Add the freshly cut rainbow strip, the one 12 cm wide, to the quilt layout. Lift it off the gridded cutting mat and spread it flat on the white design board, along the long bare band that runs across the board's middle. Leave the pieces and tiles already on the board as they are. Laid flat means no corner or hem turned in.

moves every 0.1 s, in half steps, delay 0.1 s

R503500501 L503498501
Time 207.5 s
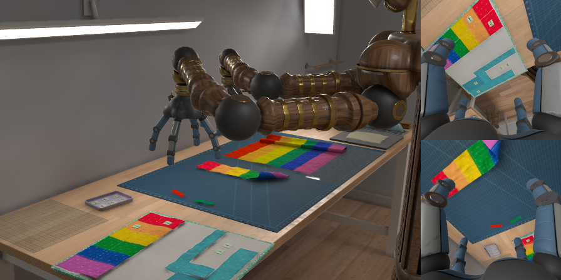C516 R519635788500600500468500405195t500390679i609500679m500609679r391500679e549576689 L481621646500600500532500595195t500610679i610500679m500390679r390500679e519572552

Ri503500499r497500499
Ri513500494r487500494
R504498501i523500489r477500489
Ri530500482r470500482
Ri521500487r479500487 L504498501
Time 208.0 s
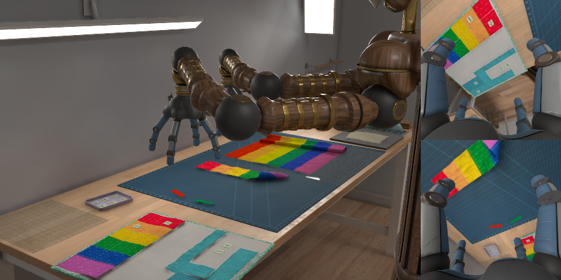C516 R519635788500600500468500405195t500390679i622500674m500609679r378500674e549577689 L481621646500600500532500595195t500610679i610500679m500390679r390500679e519572552

Ri514500489r486500489
Ri506500495r494500495
hold
hold
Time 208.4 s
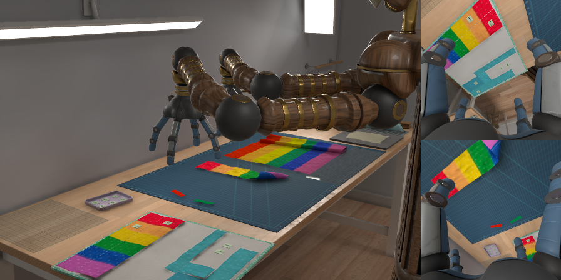C516 R519635788500600500468500405195t500390679i645500658m500609679r355500658e549577689 L481621646500600500532500595195t500610679i610500679m500390679r390500679e520572551

R500502508500498500500t500506500m500494500 L511496495e503492495
R499504517500494500500t500512500m500489500 L520496483e512470478
R498508526500492500500t500511500m500489500 L533496471e520468464
R494512535501488502500t500509500m500489500 L543494457e528478454
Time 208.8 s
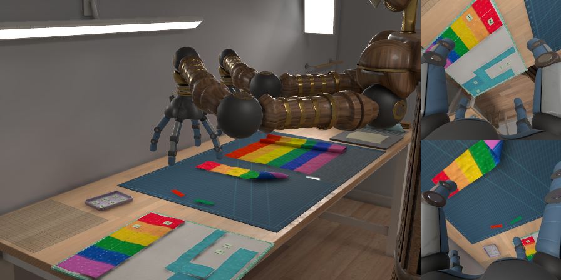C516 R518636790501600500470500405186t500397679i646500658m500603679r354500658e549576691 L483621644500600500532500595195t500610679i610500679m500390679r390500679e521569549

R491516545501484502500t500506500m500489500 L552494446e539466442
R489518552500482500500t500505500m500489500 L562490435e548466433
R488524556500478500500t500505500m500489500 L570492428e555486429
R487524559501476502500t500507500m500489500 L571492426e558504430
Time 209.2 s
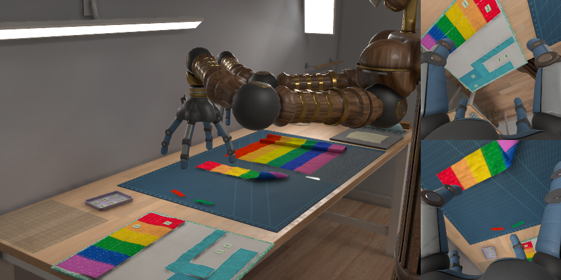C516 R515640799501600500481500402161t500408679i646500658m500589679r354500658e547578700 L494620632499600500532500595195t500610679i610500679m500390679r390500679e530561535

R487526560501476502500t500508500m500489500 L573492425
R487528560501476502500t500508500m500489500 L573492425
R487530559501474502500t500508500m500489500 L573492423
R486532557501474502500t500508500m500488500 L573492423
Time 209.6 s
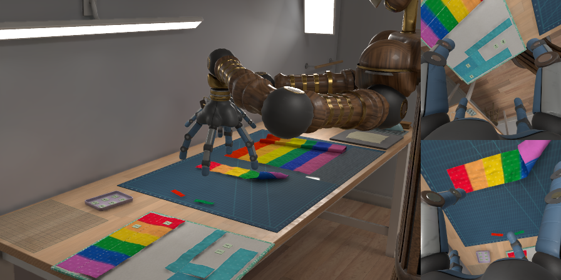C516 R512646812501600500500500400138t500417679i646500658m500575679r354500658e546581714 L509619615499600500532500595195t500610679i610500679m500390679r390500679e546562518

R488532556501472502500t500508500m500488500 L573492425
R488534556501470504500t500508500m500488500 L573492425
R487538554501470504500t500509500m500488500 L573492423
R489540552501468502500t500511500m500487500 L573492423
